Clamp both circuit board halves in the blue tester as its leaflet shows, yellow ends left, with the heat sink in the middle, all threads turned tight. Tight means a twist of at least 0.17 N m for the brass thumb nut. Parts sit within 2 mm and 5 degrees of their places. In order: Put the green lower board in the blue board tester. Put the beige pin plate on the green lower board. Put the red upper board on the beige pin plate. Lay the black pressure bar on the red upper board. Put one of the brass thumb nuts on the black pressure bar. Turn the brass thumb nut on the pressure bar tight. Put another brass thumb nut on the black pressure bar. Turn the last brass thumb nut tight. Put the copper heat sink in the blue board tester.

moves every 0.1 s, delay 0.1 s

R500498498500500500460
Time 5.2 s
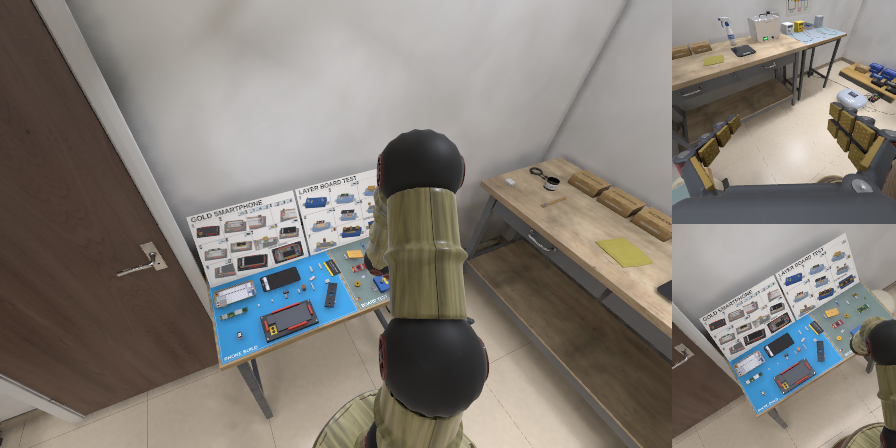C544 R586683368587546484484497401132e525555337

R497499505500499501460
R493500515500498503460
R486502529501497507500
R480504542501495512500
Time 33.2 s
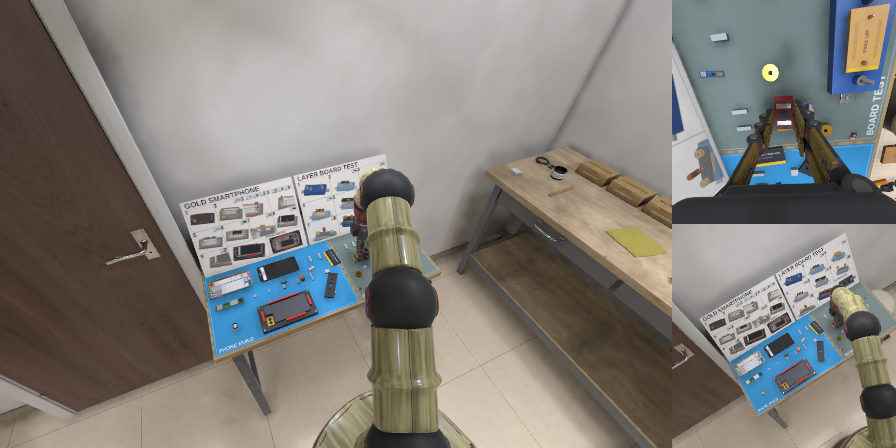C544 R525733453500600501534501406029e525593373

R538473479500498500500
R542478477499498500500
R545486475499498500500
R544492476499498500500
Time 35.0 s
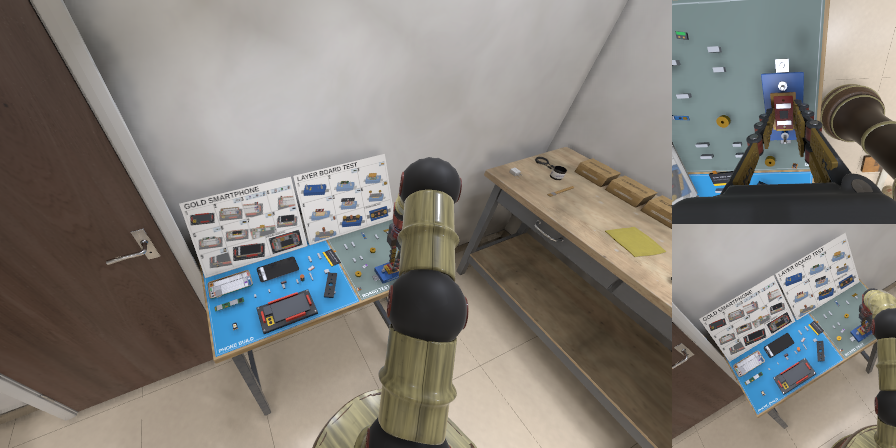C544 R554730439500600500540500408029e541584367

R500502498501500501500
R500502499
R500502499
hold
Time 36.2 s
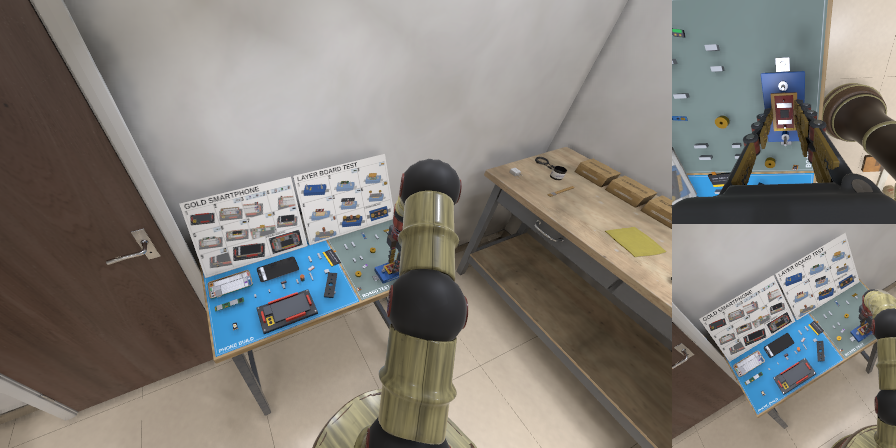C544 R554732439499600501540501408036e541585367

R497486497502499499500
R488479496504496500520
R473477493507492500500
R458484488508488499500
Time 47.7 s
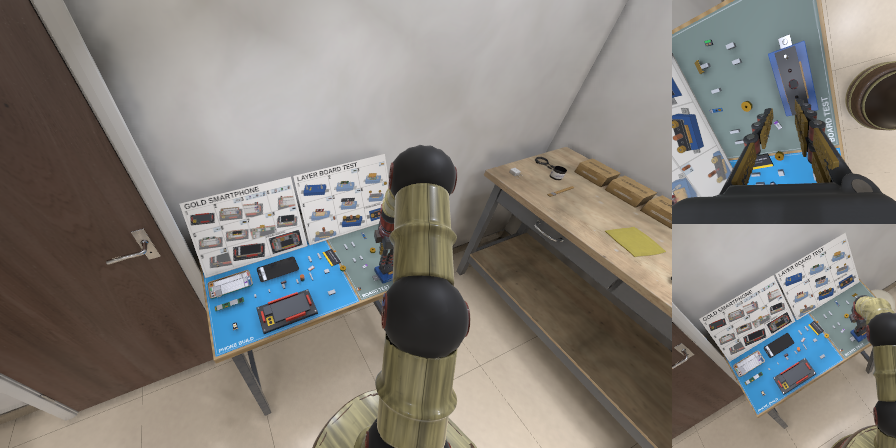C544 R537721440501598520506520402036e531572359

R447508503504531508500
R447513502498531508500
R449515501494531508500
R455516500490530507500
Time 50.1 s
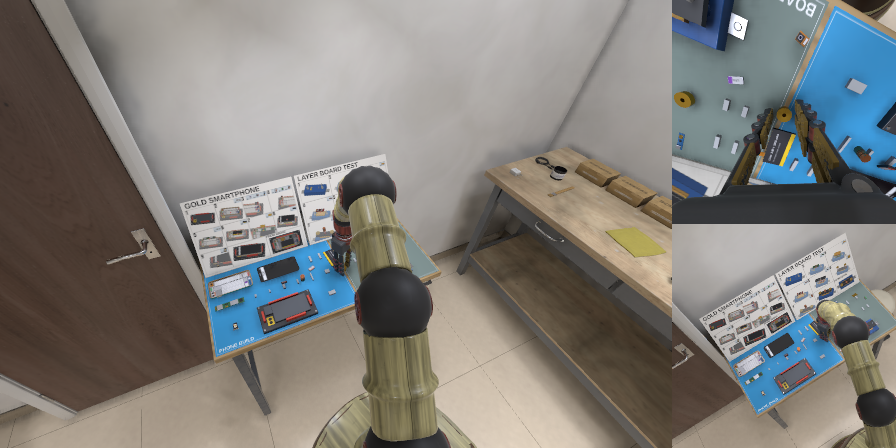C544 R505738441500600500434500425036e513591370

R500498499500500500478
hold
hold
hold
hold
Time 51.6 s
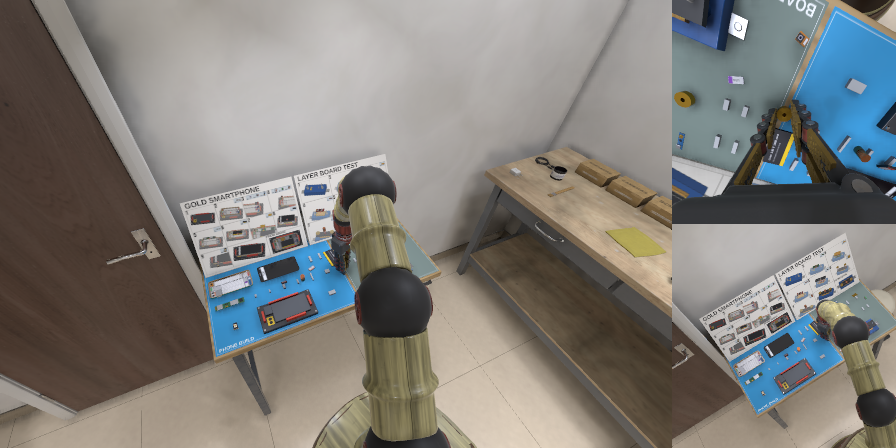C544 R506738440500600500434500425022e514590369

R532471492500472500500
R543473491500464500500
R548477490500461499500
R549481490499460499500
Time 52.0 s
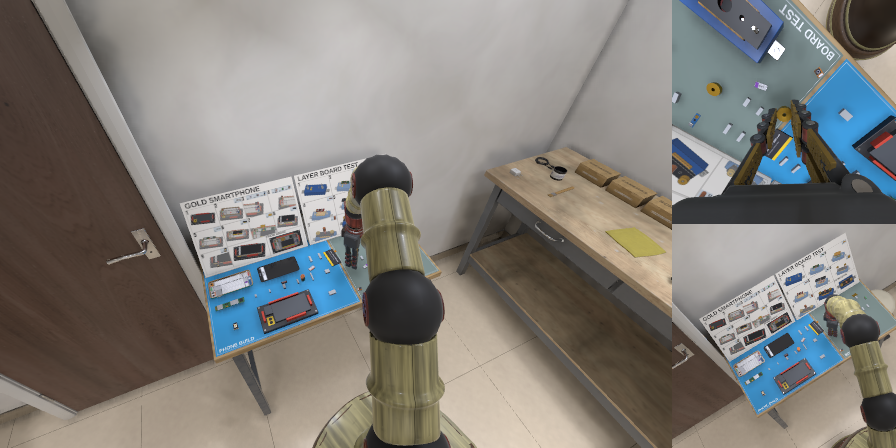C544 R519726438500600500469500405022e523579364

R548484490499460499500
R544489490499459499500
R539494491500461499500
R528500494500468499500
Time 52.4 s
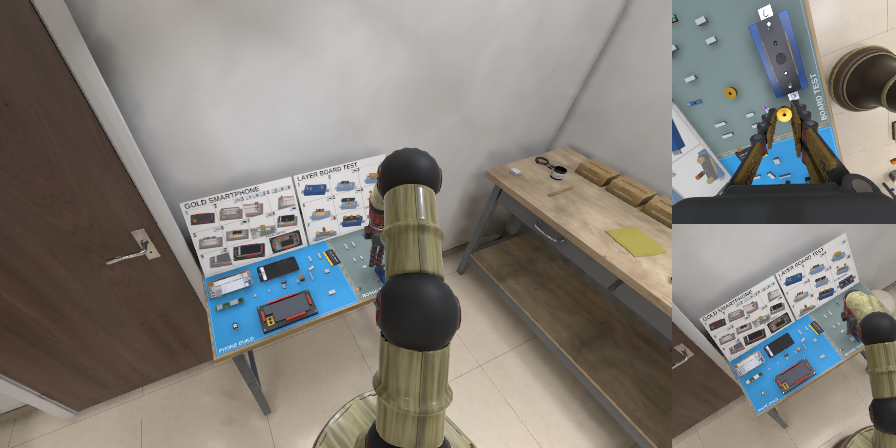C544 R537721435499600500525500403022e532576361

R517504496500477499500
R506505497500487499500
R501503498
hold
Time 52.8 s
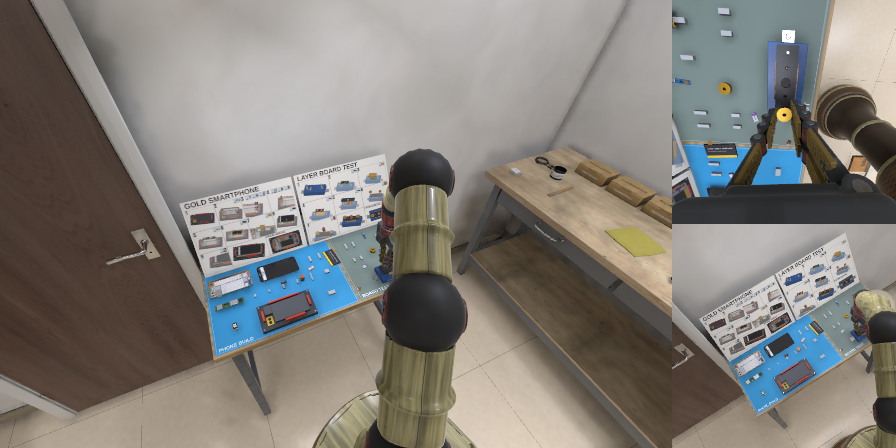C544 R543723434500600500551500414022e534577362

R500499498
hold
hold
hold
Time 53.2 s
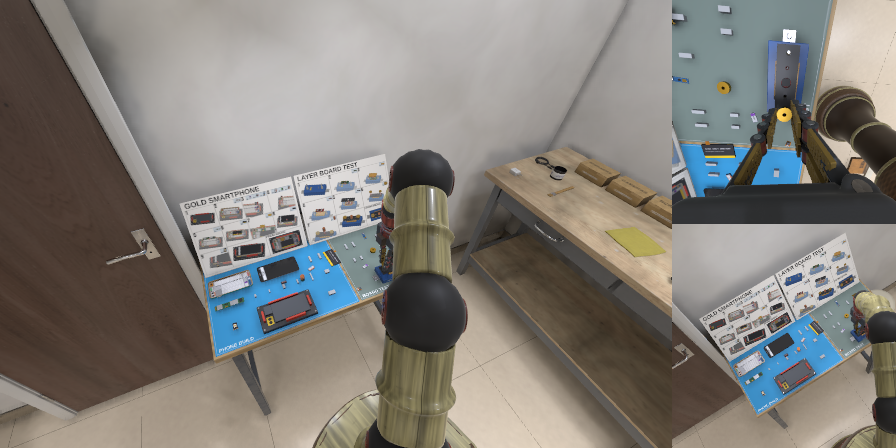C544 R543723434500600500551500414022e535577362

R500498499
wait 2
R500499499
R499500499
R499501499
R499501498
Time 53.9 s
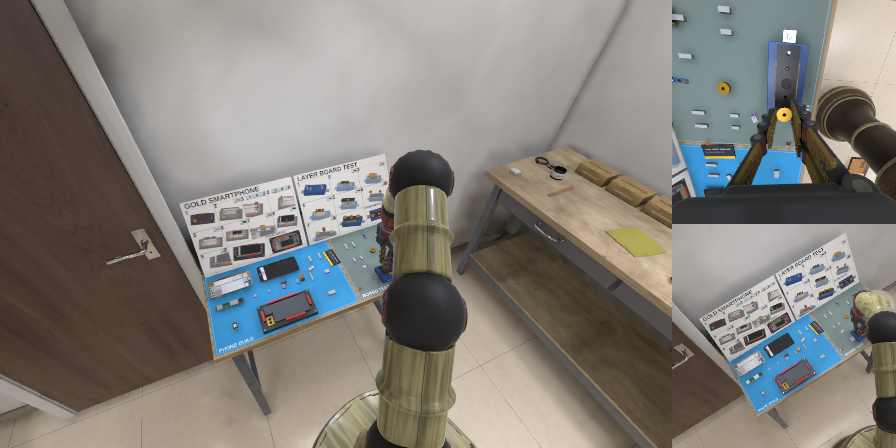C544 R543724434500600500551500414022e535577362

R500501498
R500501498
R500501499
R500502499
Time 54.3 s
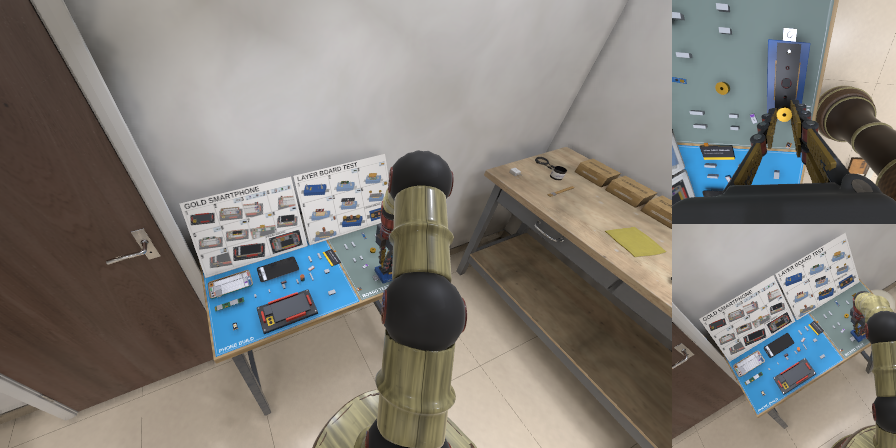C544 R543725434500600500551500414022e535578363

R500502499
R500502498
R500502498
R500503498
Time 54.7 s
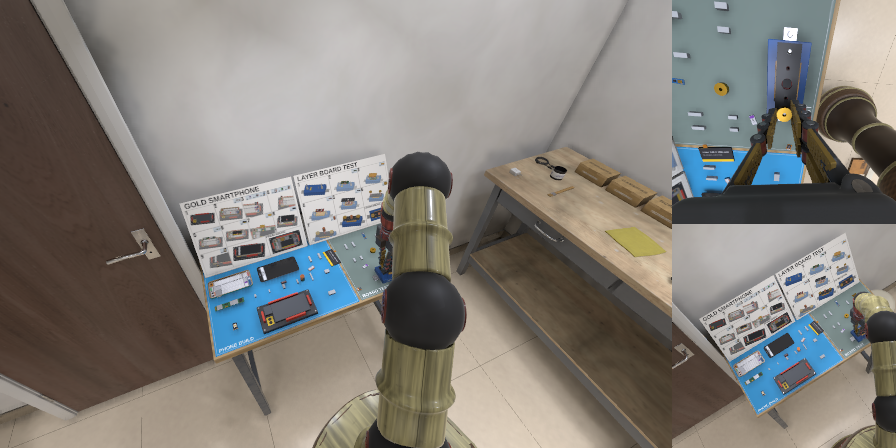C544 R543727434500600500551500414022e535579363

hold
R500498499
hold
hold
hold
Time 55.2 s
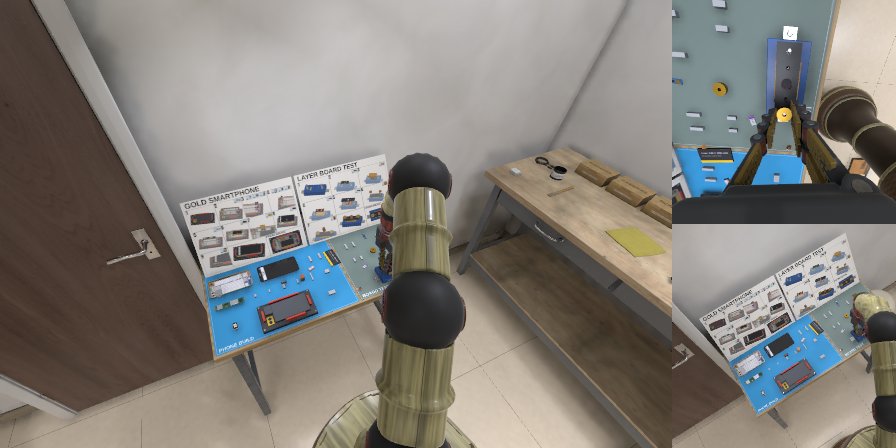C544 R543727434500600500551500414022e535580364

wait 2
R500498499501522500500
R500498499501543500500
R500498499501555500500
R500498499501556501500
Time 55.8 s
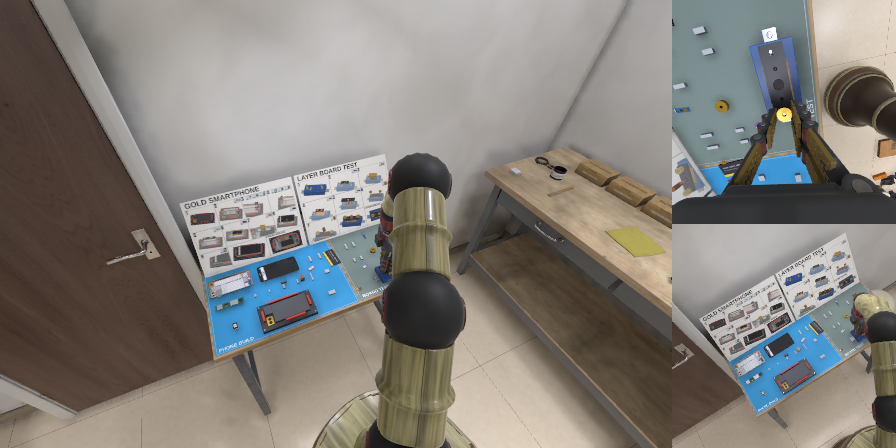C544 R543727434501600500516500401022e535580364

R500498499501557501500
R500498499501557501500
R500498499500556500500
R500498499500556500500
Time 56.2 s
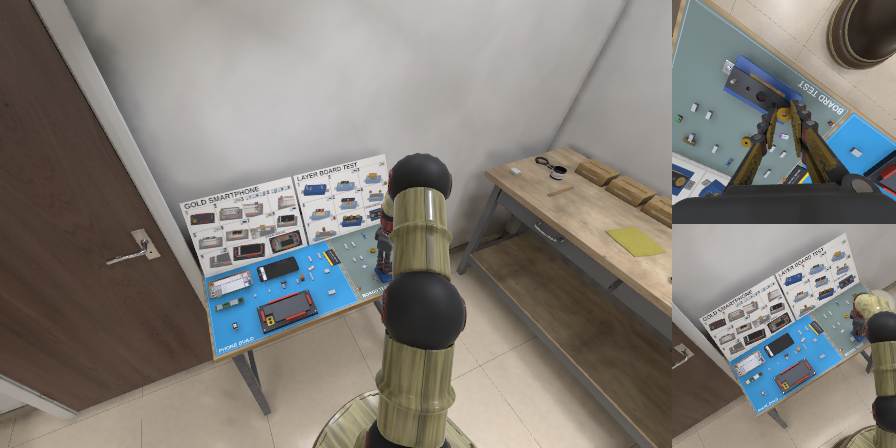C544 R543727434500600500434500425022e535580364

R500498499501556500500
R500498499501556501500
R500498499501556501500
R500498499501556501500
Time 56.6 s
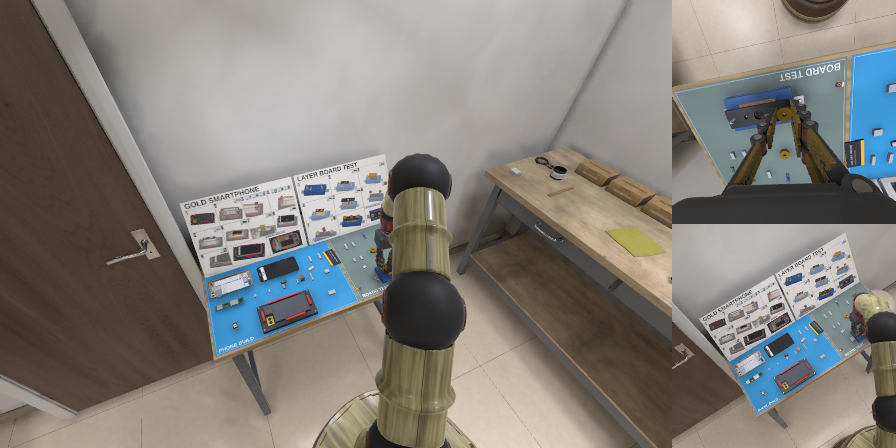C544 R543727434500600499400500492022e535580364

R500498499501557500500
R500498499501557500500
R500498500501556501500
R500498500501556501500
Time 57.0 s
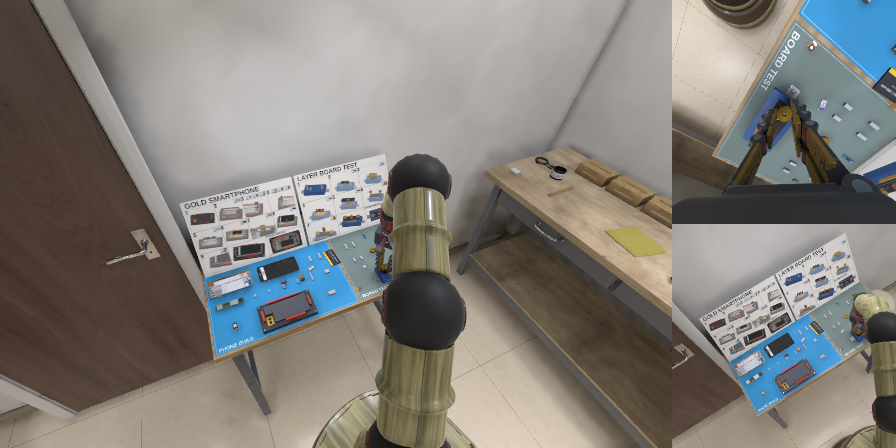C544 R543727434500600499424501565022e535580364

R500498500501556500500
R500498500501557500500
R500498500501557500500
R500498500502556500500
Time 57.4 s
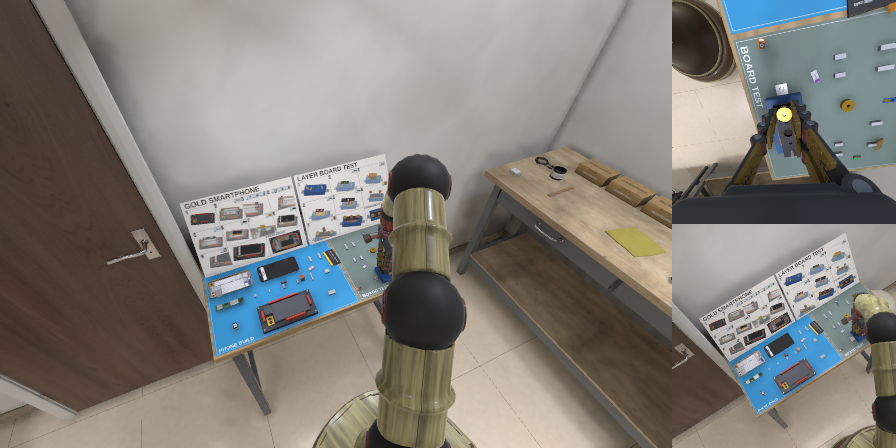C544 R543727434500600499482501598022e535580364

R500498500502556500500
R500498500501556500500
R500498500501556500500
R500498500501556500500
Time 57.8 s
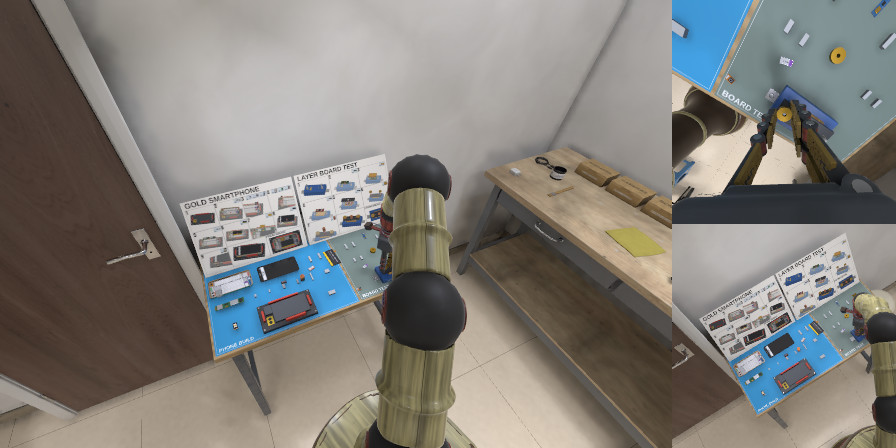C544 R543727434500600499556501583022e535580364

R501498500501557500500
R501498500501554500510
R501498499501540500509
R501498499501522500500
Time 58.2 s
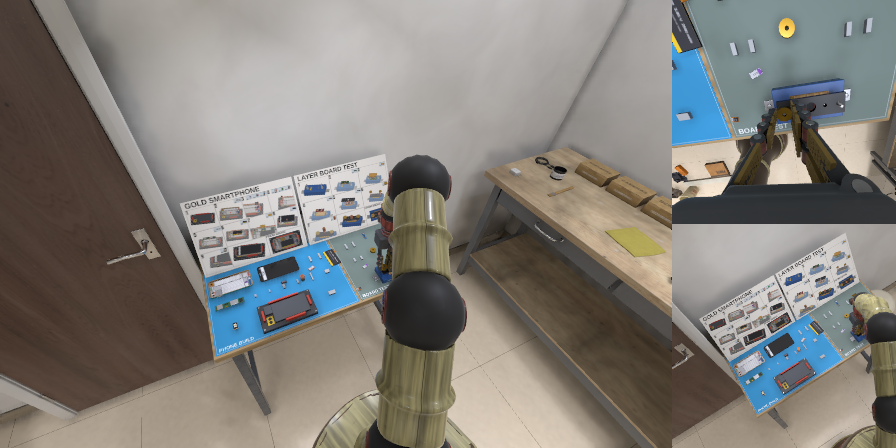C544 R543727434500600499598500518022e535581364

R501498499501504500500
R500498498501489500500
R499498498500469499500
R499498498500452499500
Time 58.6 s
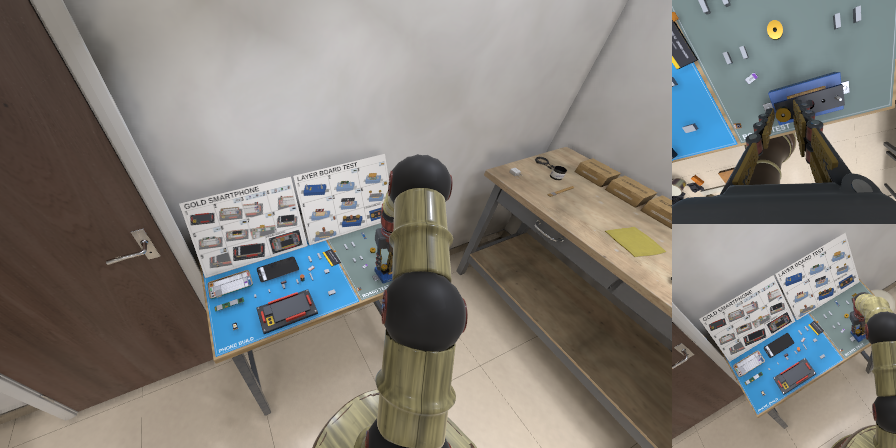C544 R543727434500600500598500522031e535580363

R499498499500443499500
R500498498500442500500
R500498498500442500500
R501498498499442500500
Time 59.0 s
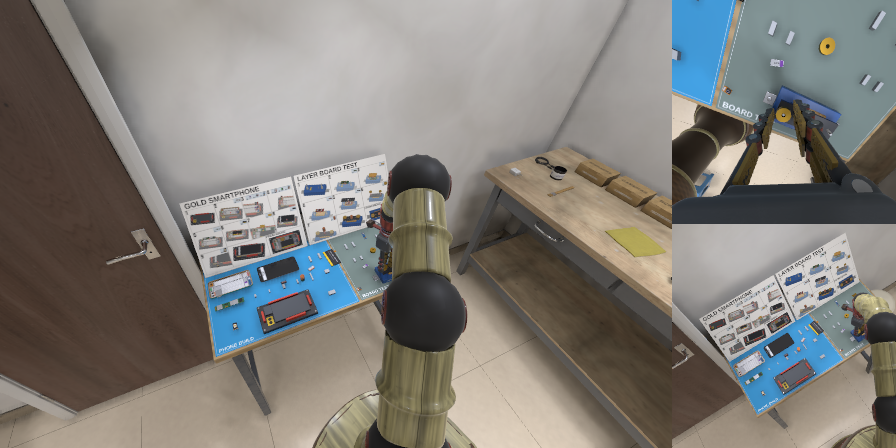C544 R543727434500600500555500584031e535580363

R500498499500441499500
R500498499500441499500
R500498498500441500500
R500498498499442500500
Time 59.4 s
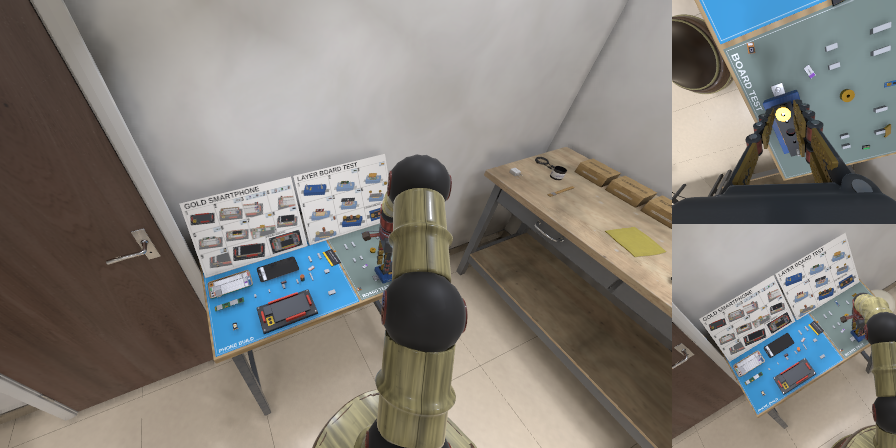C544 R543727434500600500467500594031e535580363

R500498499499442500500
R500498499500442499500
R500498499500441499500
R500498498500441499500
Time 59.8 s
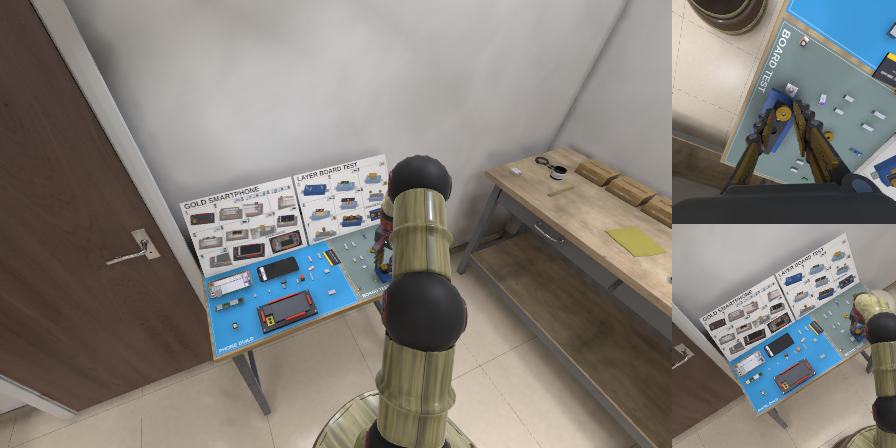C544 R543727434500600500414500551031e535580363

R500498498500441500500
R500498499500442500500
R500498499500442500500
R500498499500442499500
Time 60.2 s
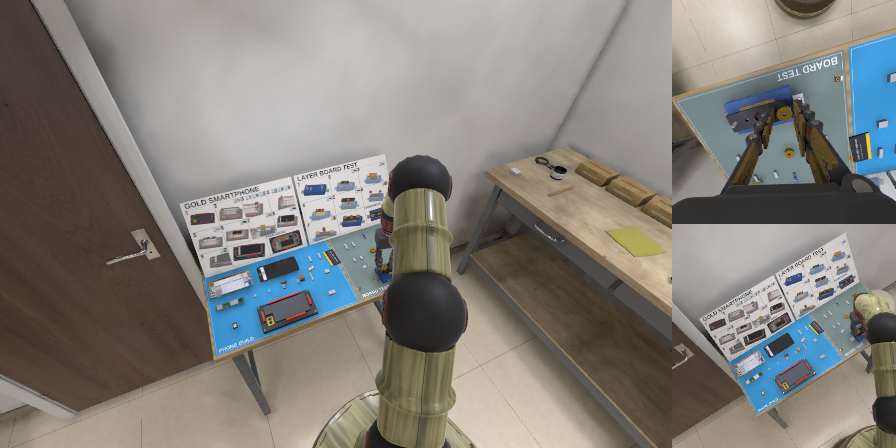C544 R543727434500600500404500473031e535580363

R500498498500441499500
R500498498500441499500
R500498498500441499500
R500498499500442500500
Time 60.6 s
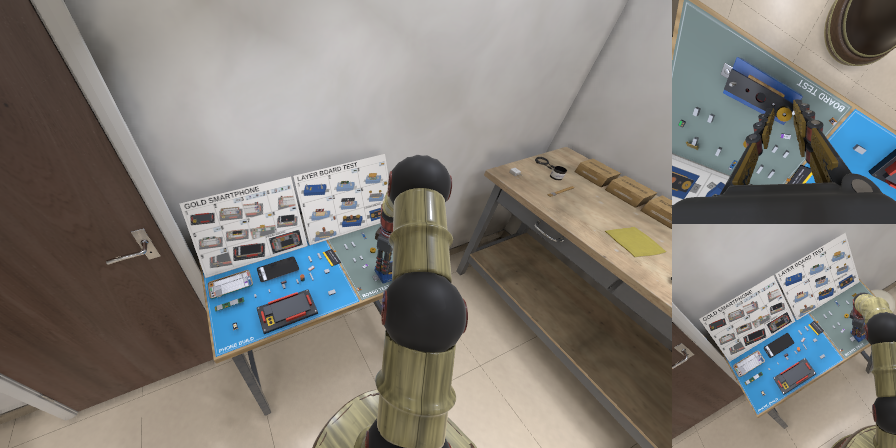C544 R543727434500600500454500411031e535580363

R499498499499442500500
R500498499499442499500
R500498499500441499500
R500498499500441500500
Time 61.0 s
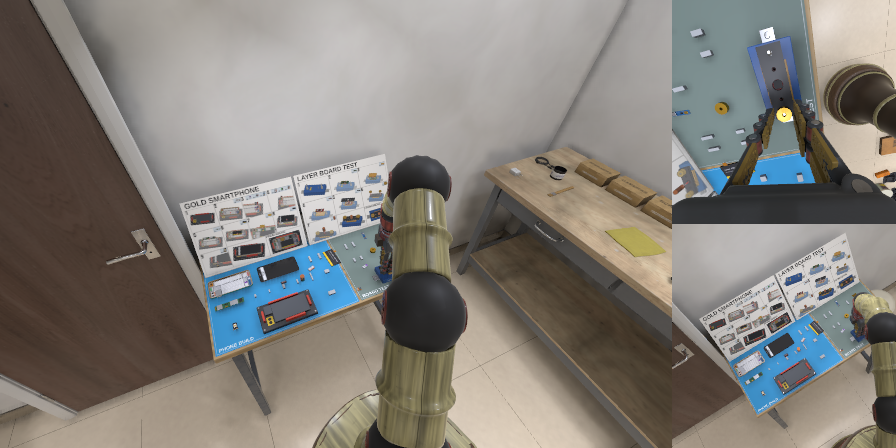C544 R543727434501600499542499409031e535581363

R500498498500441500500
R500498498500445500482
R500498499500459500500
R500498499500476500500
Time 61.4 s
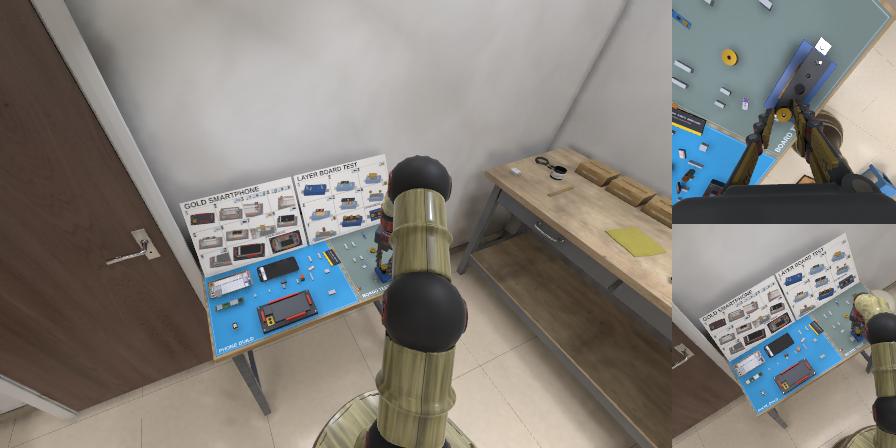C544 R543727434500600500592500460031e535581363

Re499500505
R500498498501497500500
hold
hold
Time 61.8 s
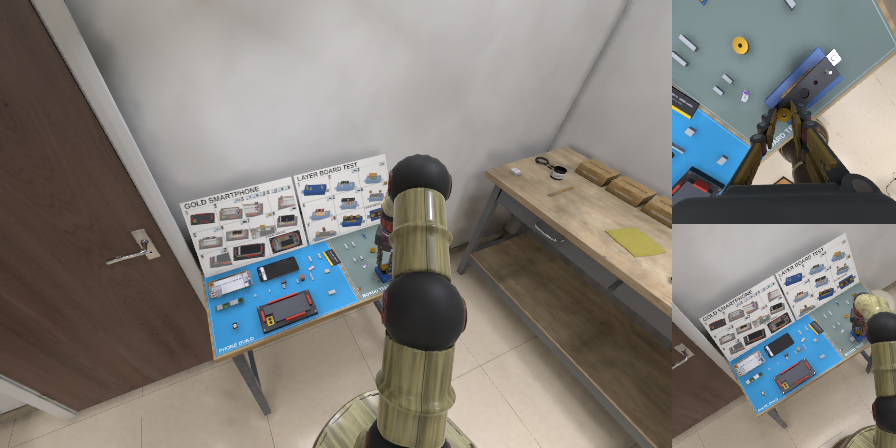C544 R543727434500600500595500468022e535580363

hold
hold
R500498498500523500500
R500498499500546500500
R500498499500559501500
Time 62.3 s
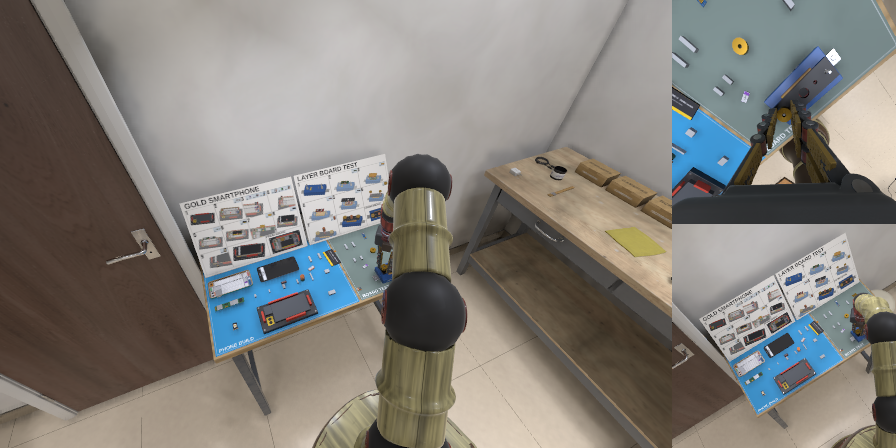C544 R543727434500600500591500460022e535580363

R500498499500560501500
R500498499501560501500
R499498499501560500500
R499498499501559500500
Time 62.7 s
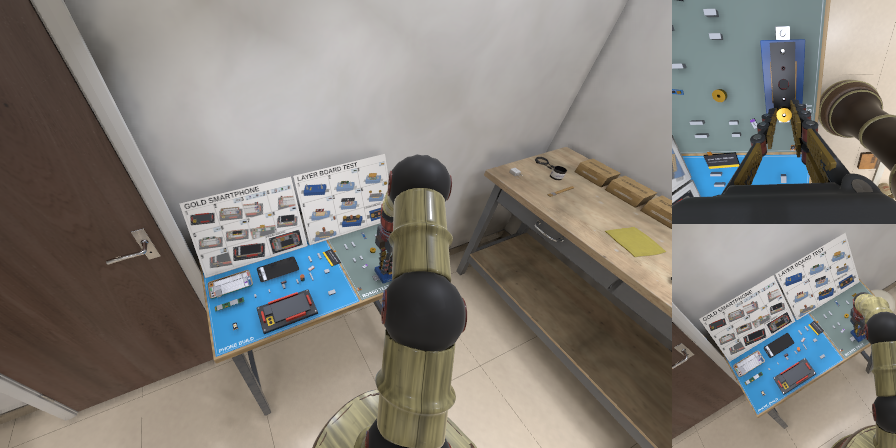C544 R543727434500600500523500403022e535580363

R499498499501559501500
R499498499501560501500
R499498499501560501500
R499498500501560500500
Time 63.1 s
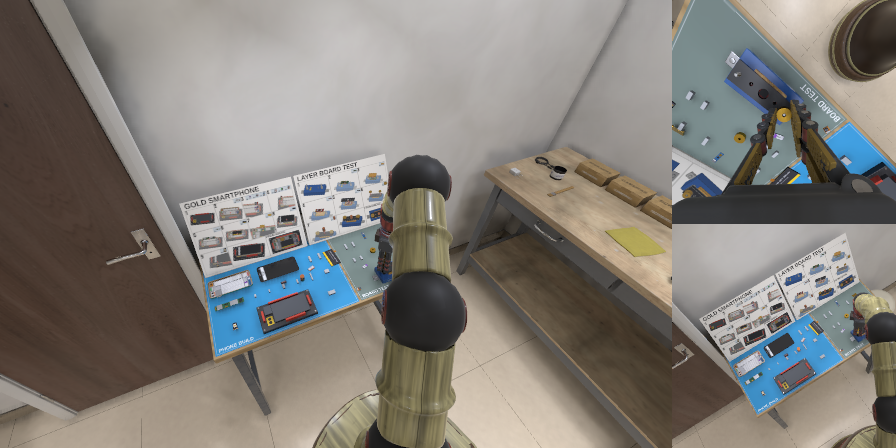C544 R543727434500600499453500412022e535580363

R500498500501560500500
R500498500501560501500
R500498500502560501500
R500498500502559500500
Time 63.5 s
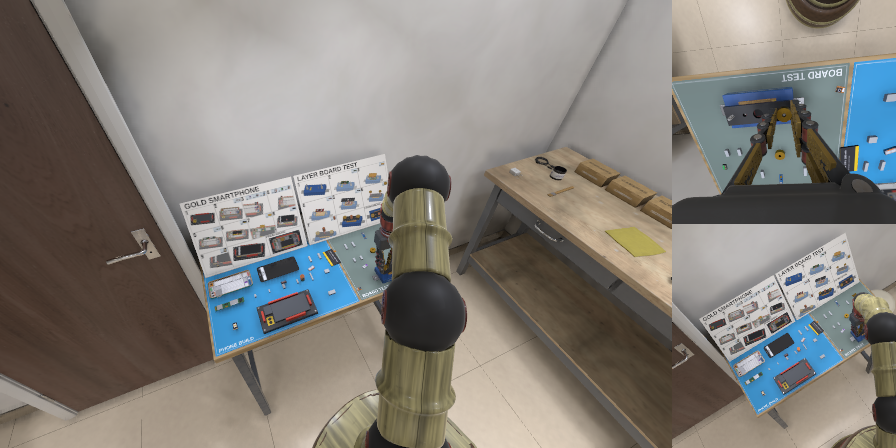C544 R543728434500600499403500475022e535581363

R500498500501559500500
R500498500501560500500
R500498500501560500500
R500498500501560500500
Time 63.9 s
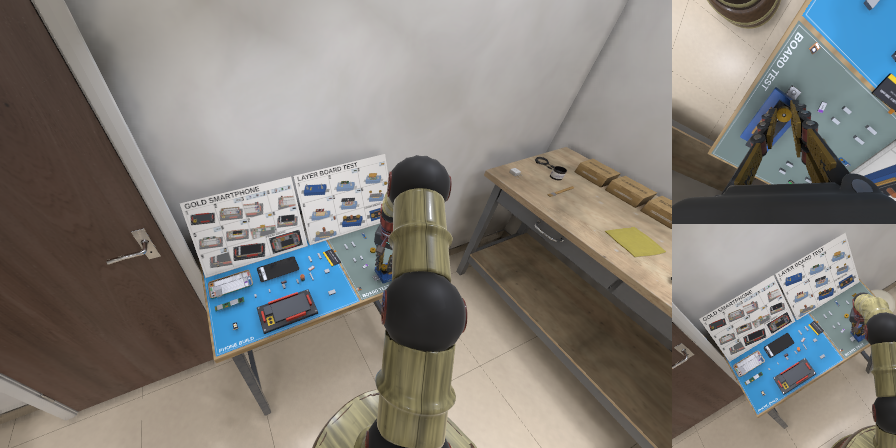C544 R543728434500600499416501554022e535581363

R501498500501560500500
R501498500502560500500
R501498500502559500500
R501498499501559500500
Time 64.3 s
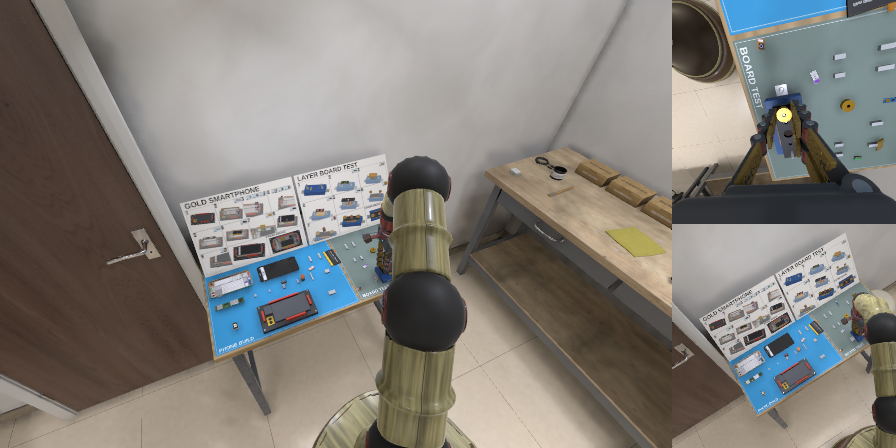C544 R543728434500600499493501600022e535581363

R501498499501560500500
R501498499501560500500
R501498499501560500500
R501498499501560500500
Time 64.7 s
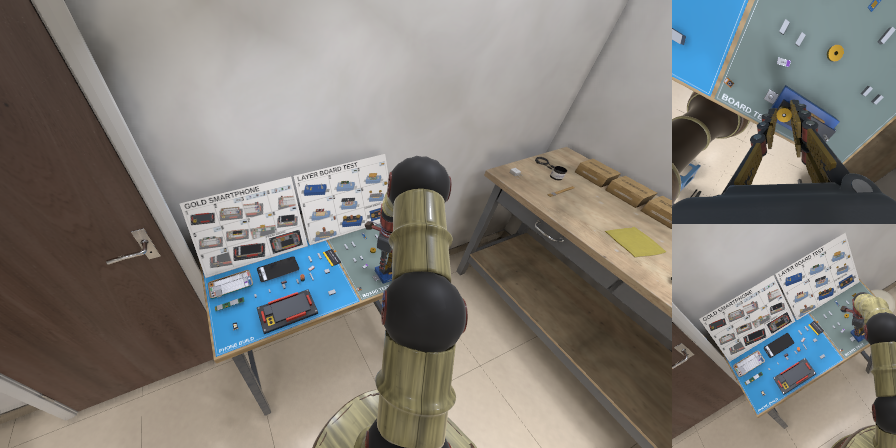C544 R543728434500600499561501580022e535581363

R501498499501557500510
R501498498501542500509
R500498498501523499500
R500498498501504499500
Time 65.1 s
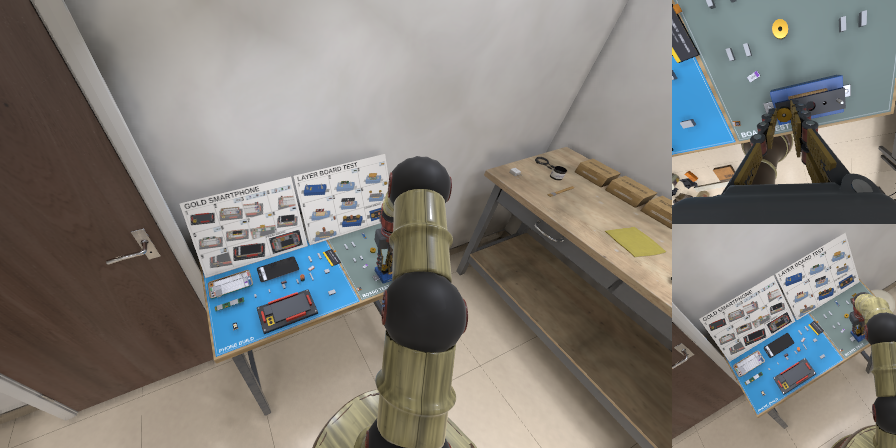C544 R543728434500600500599500514022e535581363

R500498498500489500500
R500498499500469500500
R500498499500452500500
R500498499500443499500
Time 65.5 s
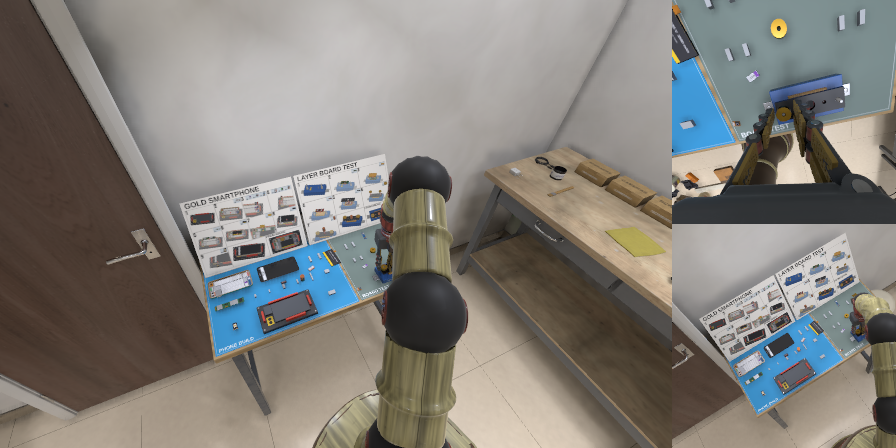C544 R543728434500600500596500529031e535581363

R500498498500442499500
R500498498500442499500
R500498498500441500500
R500498498499441500500
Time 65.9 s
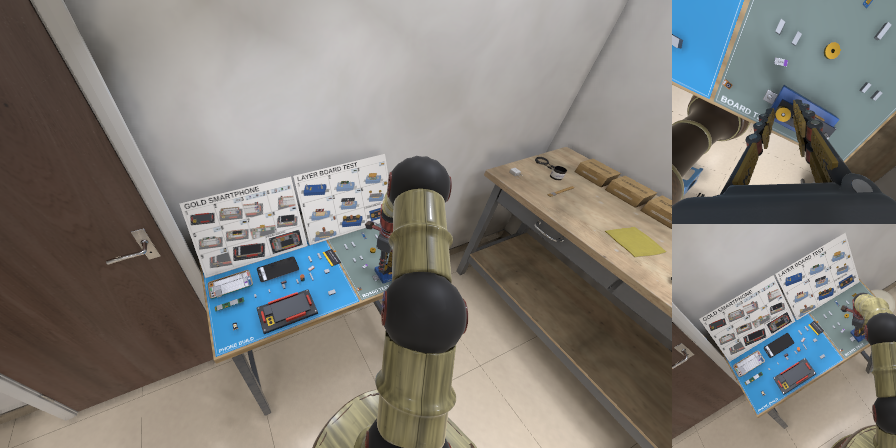C544 R543728434501600500537500593031e535581362

R500498499499442500500
R500498499500442499500
R500499499500441499500
R500498498500441500500
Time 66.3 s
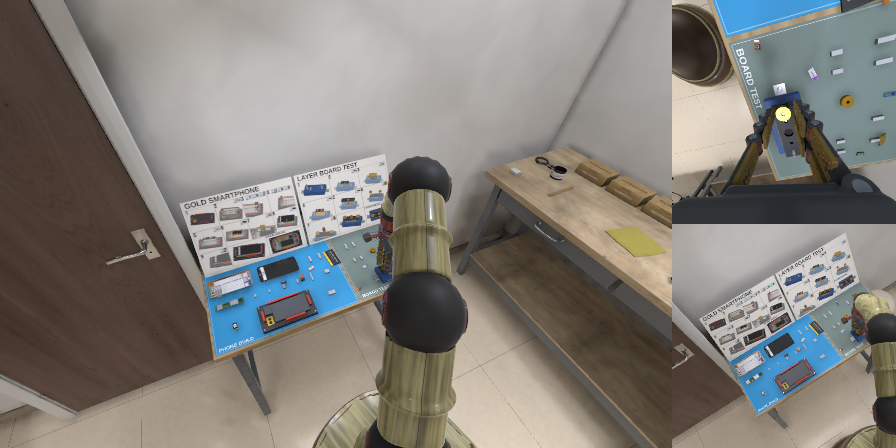C544 R543727434500600500468500595031e535581363

R500498498500442500500
R500498499500442500500
R500499498500441499500
R500498499500441499500
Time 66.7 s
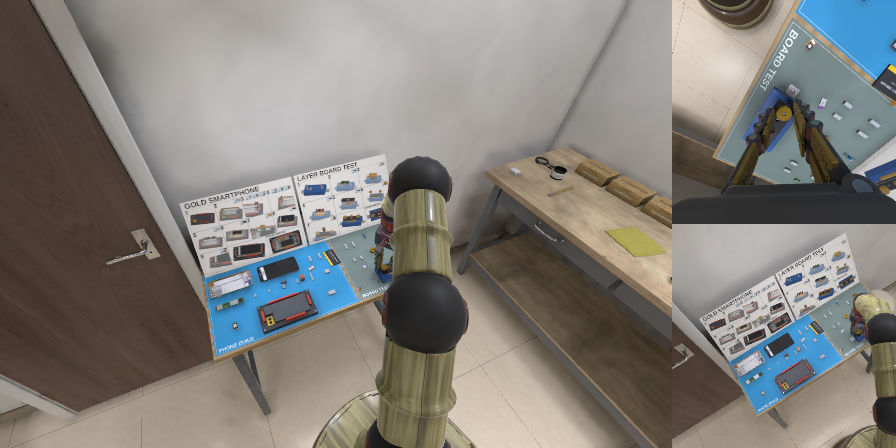C544 R543728434500600500405500532031e535581363

R500498498500442499500
R500498499500442499500
R500498499500441499500
R499498499499441499500
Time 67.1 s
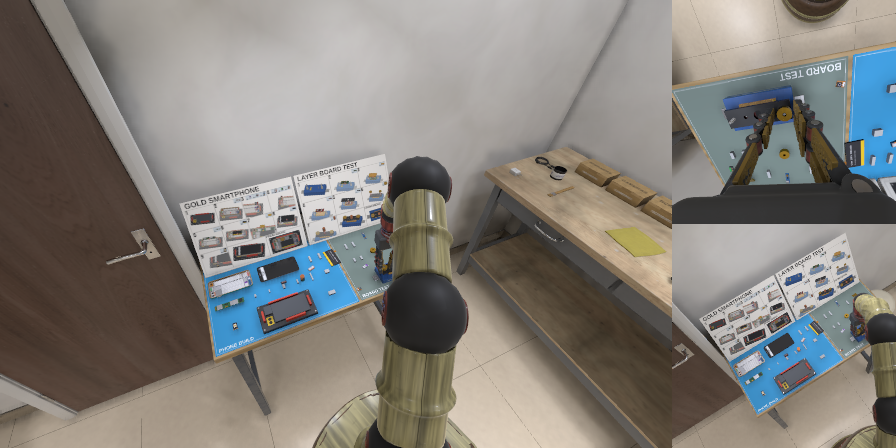C544 R543728434500600500411501454031e535581362

R499498498499442500500
R500498498500442500500
R501498498500442500500
R500498499500441499500
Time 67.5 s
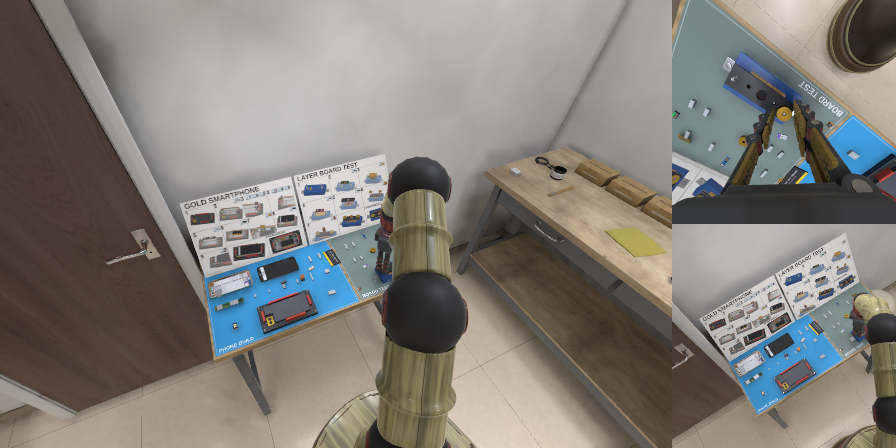C544 R543728434500600500472500404031e535581362

R500498499500441499500
R499498499500441499500
R500498498500442500500
R500498499500442500500
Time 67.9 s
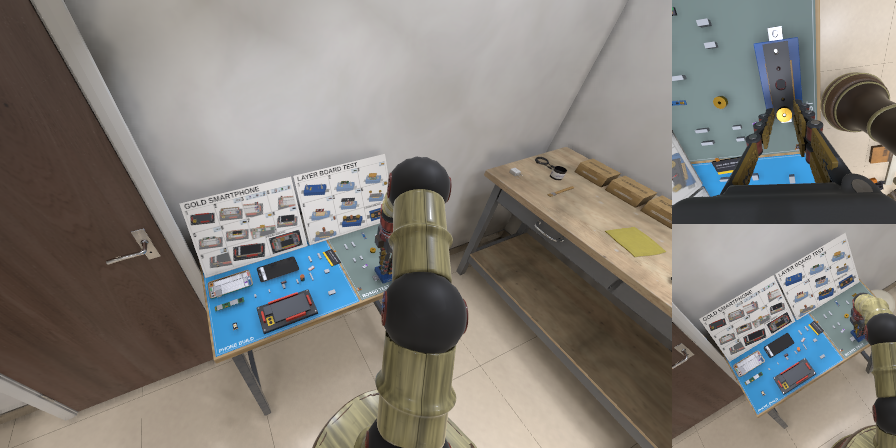C544 R543728434501600500551500414031e535581362

R500498498500445500482
R500498499500459500500
R500498498500476500500
R500498499500490500500
